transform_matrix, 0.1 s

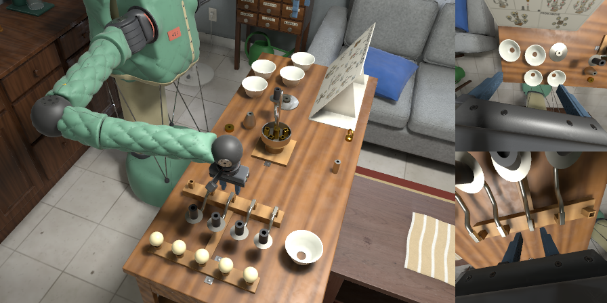R 733 -537 117, -3 18 -98, -99 -16 0, 36. L 588 239 354, 0 0 -100, 0 -100 0, 110. Camera 1131 -1228 1101, -36 60 -72, 85 52 1
right matrix: 0.159 -0.987 -0.030 0.733 -0.970 -0.162 0.181 -0.537 -0.183 0.000 -0.983 0.117; gripper: 0.036
left matrix: 1.000 0.001 0.000 0.588 0.001 -1.000 0.002 0.239 0.000 -0.002 -1.000 0.354; gripper: 0.110

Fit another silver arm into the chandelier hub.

right matrix: 0.159 -0.987 -0.030 0.733 -0.970 -0.162 0.181 -0.537 -0.183 0.000 -0.983 0.110
left matrix: 1.000 0.001 0.001 0.588 0.001 -1.000 0.001 0.239 0.001 -0.001 -1.000 0.354
